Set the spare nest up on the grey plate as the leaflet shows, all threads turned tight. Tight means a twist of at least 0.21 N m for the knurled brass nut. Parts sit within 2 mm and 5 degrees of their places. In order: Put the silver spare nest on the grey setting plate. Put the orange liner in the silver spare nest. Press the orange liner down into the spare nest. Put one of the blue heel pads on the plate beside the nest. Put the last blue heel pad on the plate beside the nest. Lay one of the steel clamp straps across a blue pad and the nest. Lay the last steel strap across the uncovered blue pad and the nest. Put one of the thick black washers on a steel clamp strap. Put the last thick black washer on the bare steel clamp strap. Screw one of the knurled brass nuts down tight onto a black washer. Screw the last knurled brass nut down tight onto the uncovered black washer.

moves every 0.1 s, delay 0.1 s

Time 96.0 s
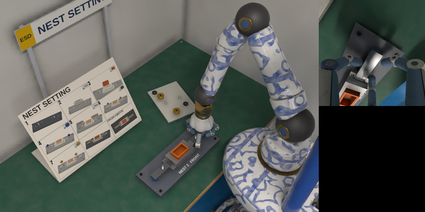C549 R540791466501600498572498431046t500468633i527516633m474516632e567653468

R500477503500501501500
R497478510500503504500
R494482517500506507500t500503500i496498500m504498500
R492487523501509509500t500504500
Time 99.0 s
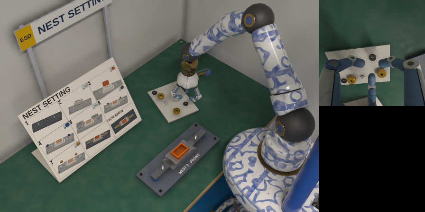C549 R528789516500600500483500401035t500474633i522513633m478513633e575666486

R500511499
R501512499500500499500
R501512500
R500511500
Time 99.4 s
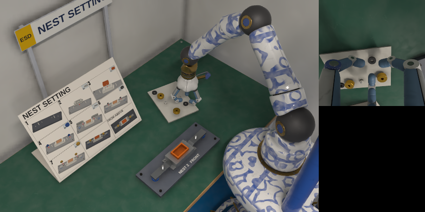C549 R528794516501600500483500401035t500474633i522513633m478513633e573669488

R500511499
R500511499
R500511500
R500510500
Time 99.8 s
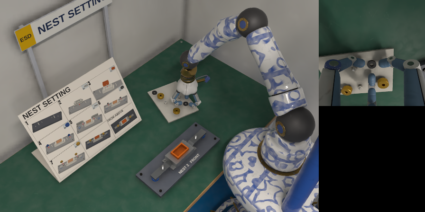C549 R528799516501600500483500401035t500474633i522513633m478513633e571672489

R500507500
R500504500
Rt500500499
hold
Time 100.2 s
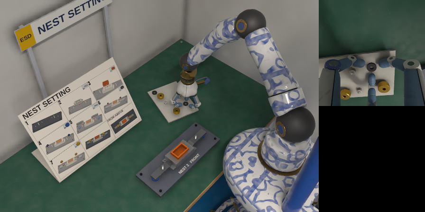C549 R528800516501600500483500401034t500475632i522512632m478512632e571673489

Rt500503499i498499500m502499500
Rt500505500i496498500m504498500
hold
Rt500504500i496498500m504498500
Rt500503500i496498500m504498500
Ri496498501m504498501
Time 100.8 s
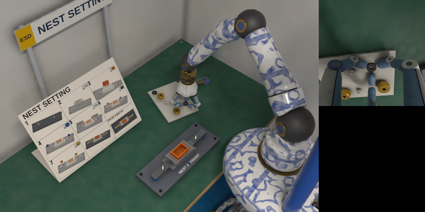C549 R528800516501600500483500401025t500480632i518510632m482510632e571673489

Rt500503501
Rt500503501i496498501m504498501
Rt500504500i496498500m504498500
Rt500504500i496498500m504497500
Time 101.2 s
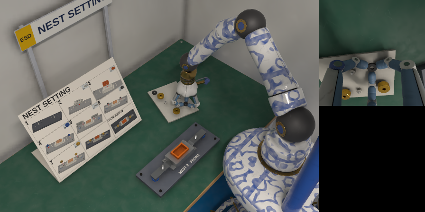C549 R528800516500600500483500401018t500483633i515509633m485509633e571673489

Rt500500499i499499499m501499499
Rt500502498i496498497m504498497
Ri495497497m505497497
hold
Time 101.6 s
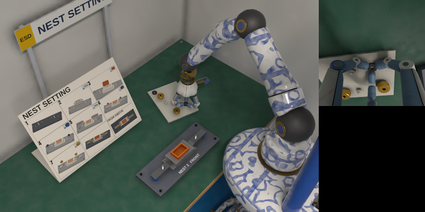C549 R528800516500600500483500401017t500484632i515508632m486508632e571673489

Rm504498498
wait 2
R500499500
R501495500
R501491500
R500488500501500500500
R499483499503501503500
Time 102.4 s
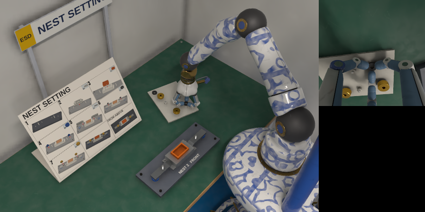C549 R528798516500600500483500401016t500483632i514508632m486508632e572671488

R499478498506503505500
R496472494510505508500
R491469488512506511500
R488472480512507513500
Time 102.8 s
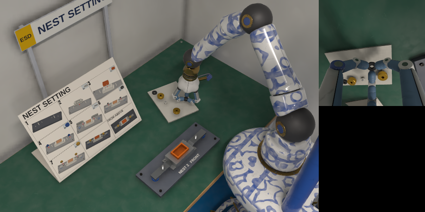C549 R526787514490599513476511403016t500483632i514508632m486508632e572658478

R489478473510508514500
R492486466509509515500
R496490463507509515500e465484440
R500492463505508514500e474490450
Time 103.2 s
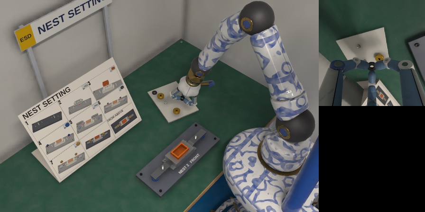C549 R523780503474593527463516408016t500483632i514508632m486508632e562648455

R504495465502508512500
R506499466496508506500
R507501466491508501500
R509503467488508496500
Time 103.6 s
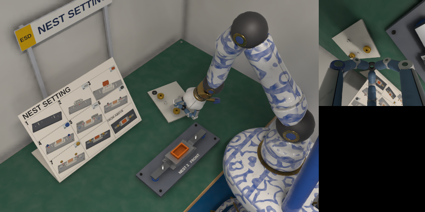C549 R525778487467590529449509414016t500483632i514508632m486508632e560645445

R511504467486508492500
R512505468485509489500
R513506469485509488500
R512507473486508488500
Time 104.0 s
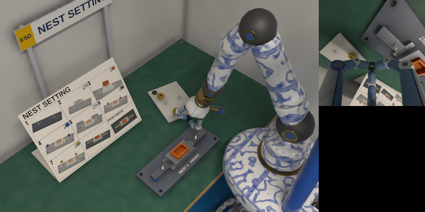C549 R531780473482597514439500421016t500483632i514508632m486508632e565643447

R511508477488507487500
R508508484490506488500
R505507488492504490500
R503505494
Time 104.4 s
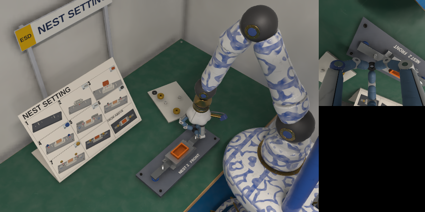C549 R535783466497600503432500426016t500483632i514508632m486508632e564645452

R502504497498500498500
R501503499
hold
R500500500
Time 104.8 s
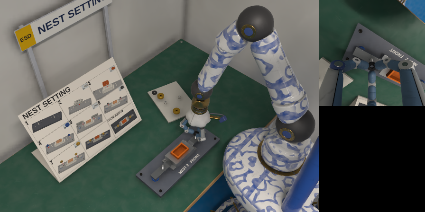C549 R536785464501600500432501427016t500483632i514508632m486508632e563646453

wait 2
R500501500
R500503500
R500504501
R500504501t500503498m503497498
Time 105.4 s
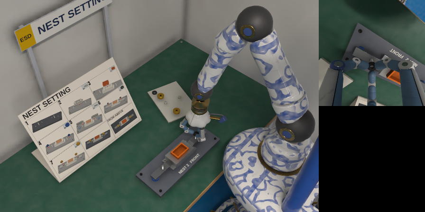C549 R536786464501600500432501427016t500483632i514508632m486508632e562646453

R500504500
R500504500
R500505500
R500505500
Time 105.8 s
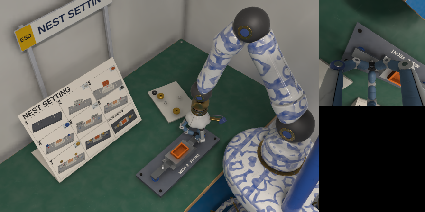C549 R536787465501600500432500427016t500483632i514508632m486508632e561648454

R500505500
R500505500
R500505500
R500505500
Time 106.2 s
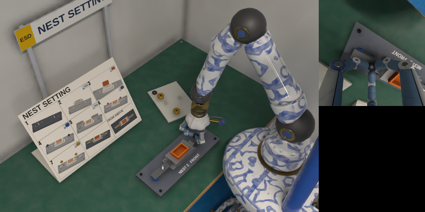C549 R536790465501600500432501427016t500483632i514508632m486508632e559649455

R500505500
R500504500
R500503500
R500502500
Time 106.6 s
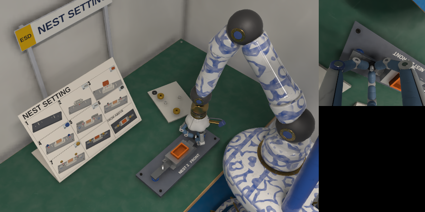C549 R536792465501600500432501427016t500483632i514508632m486508632e557651455

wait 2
Rt500501499i498499499m502499499
R500500500t500501500i499500500m501500500
Rt500499500i501501500m499501500
Rt500498500i502501500m498501500
Rt500497500i503502500m497502500
Rt500494500i505503500m495503500
Ri505503500m495503500
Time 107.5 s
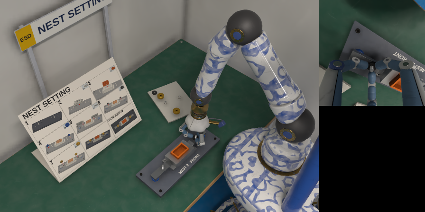C549 R536792465501600500432501427021t500481632i516509632m484509632e557651455

hold
hold
R501495500
R500490500501500501500
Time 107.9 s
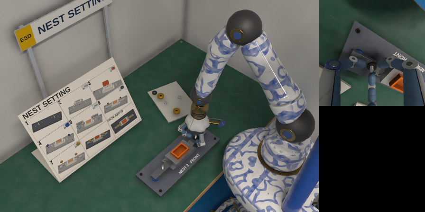C549 R536791465501600500432501427031t500477632i520512632m479512632e558650455

R499482501503501504500
R497477505505502508500t500498501i502501501m499501501
R491476515508503512500
R484479526510504514500
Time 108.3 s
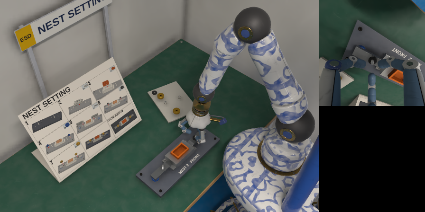C549 R535784466493600505431499428032t500476633i521512632m479512632e565644450

R478483533511505515500t500499500
R477487535511506516500m499500500
R477489536511506516500
R478491537511506516500
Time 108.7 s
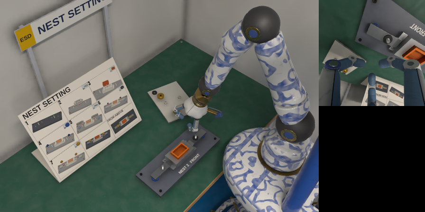C549 R525778480473594521426493433034t500475633i522513633m478512633e564643446

R478493537510506514500
R478496538508506511500
R478497539505506507500
R478499540501506503500
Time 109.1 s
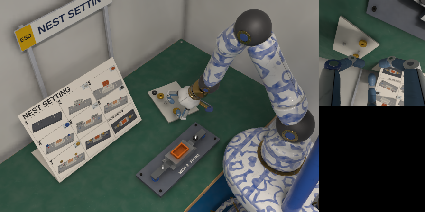C549 R515775496459584534422487438035t500474633i522513633m478512633e559647450

R478501539496506498500
R478503540493506494500
R478505541490506491500
R478507542488507489500e503529544
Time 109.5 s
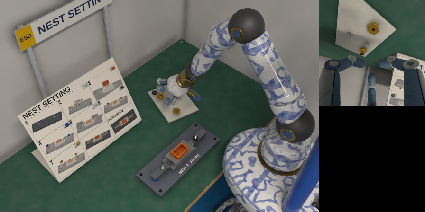C549 R504776514468590530416488447035t500474633i522513633m478512633e560653463

R479510541486507488500e495538541
R480512538485506488500
R484514531486505488500
R488516525487505488500
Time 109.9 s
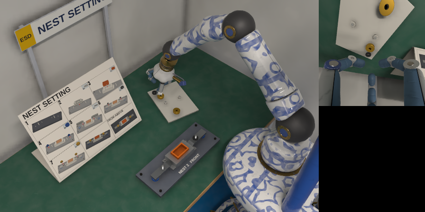C549 R497781527485598515411493456035t500474633i522513633m478512633e555672479

R492515516489504490500
R495512509491503492500
R498508504
R499505502499500499500
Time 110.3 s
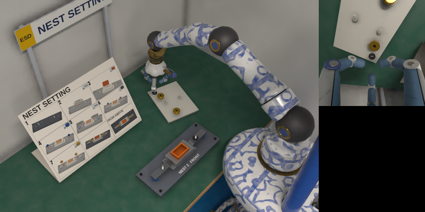C549 R494787533500600500408500461035t500474633i522513633m478512633e550689484

R499502501500500500500
R500501500
hold
hold
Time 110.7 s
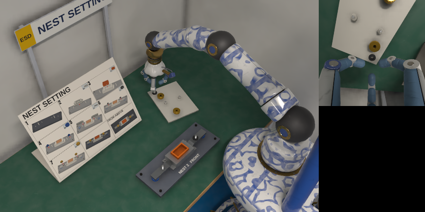C549 R494788533500600500408500461035t500474633i522513633m478512633e549690484

hold
hold
R500504500500499500500
R500509500500497500500
R499512500500495500500
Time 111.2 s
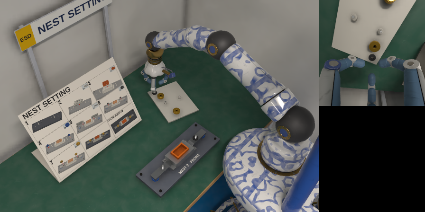C549 R494789533500600500408500460035t500474633i522513633m478512633e549691484

R499512500500494500500
R500512501500494500500
R500512501500494500500
R500512500500495499500
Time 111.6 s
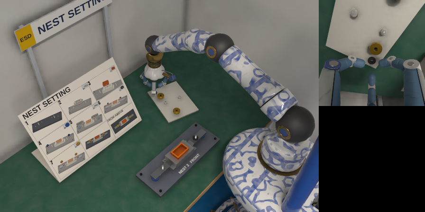C549 R494795533500600500413500452035t500474633i522513633m478512633e549695485

R500512500501496500500
R500511500
R500510500
R500507500
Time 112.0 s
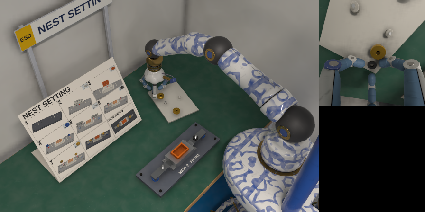C549 R494800533500600500414500448035t500474633i522513633m478512633e548698486

R500504501
hold
hold
R500502500t500503500i498499500m503499500
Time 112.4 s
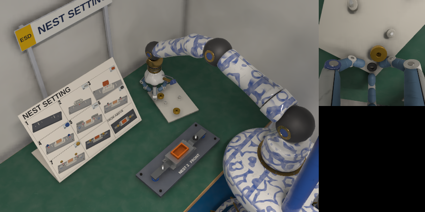C549 R494801533500600500414500448035t500474633i522513632m478512633e548698486

Rt500505500i496498500m505498500
Rt500505500
Rt500504500i496498500m505497500
Rt500503500i496498500m504497500
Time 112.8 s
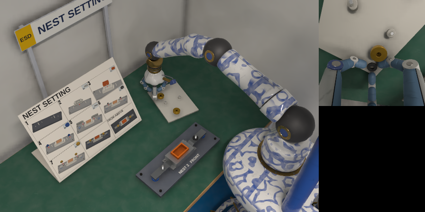C549 R494801533500600501414500448025t500480633i519511632m483510633e548698486

Rt500503500i496498500m504497500
Rt500503500m504497500
Rt500504500i496498501m504497500
Rt500504500m505497500
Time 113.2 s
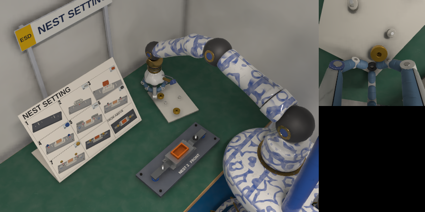C549 R494801533500600501414500448019t500482633i516509632m486508633e548698486

Rt500499500i499500500m501500500
Rt500501498i497498497m503499497
Rt500502498i496498497m505498496
hold
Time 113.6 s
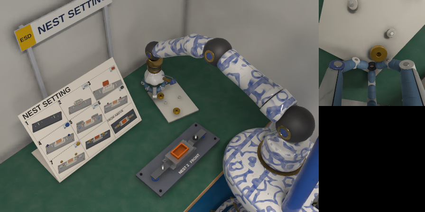C549 R494801533500600501414500448017t500483632i515509632m487507632e548698486

Rt500503499i496498498
Rm504498498
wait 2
R500498500
R500495500
R500491500
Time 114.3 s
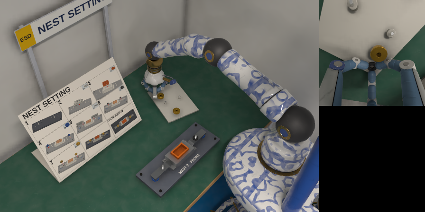C549 R494800533500600501414500448017t500483632i515509632m488507632e548698486

R501488499
R501483499502498502500
R501479497504495504500
R501473490507492506500
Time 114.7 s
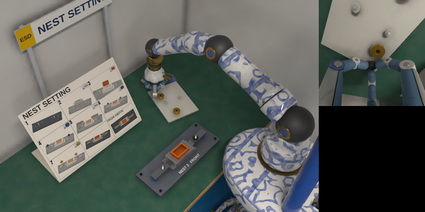C549 R494794533497600503416499446017t500483632i515509632m488507632e550690485

R502471481509490507500
R504473469510488508500
R507477461510486508500
R510482456510485507500t500503498i496496498m503498499
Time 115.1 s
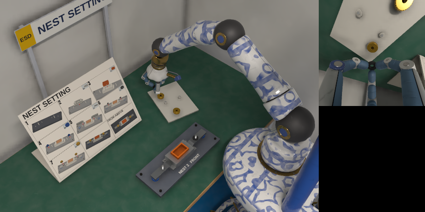C549 R495784524486598514424498435017t500483632i515509632m488507632e556668476

R511485455510485507500
R512488454510485507500
R513491453510485507500
R513494453511486507500
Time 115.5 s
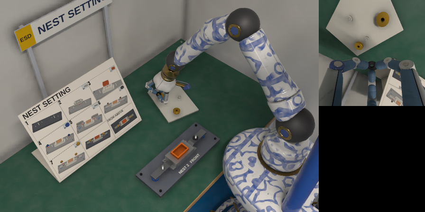C549 R499777506471593524440502420016t500483632i515509632m488507633e559653461

R513495453510486507500
R513495453509486505500
R513496454507486503500
R511498455504486499500
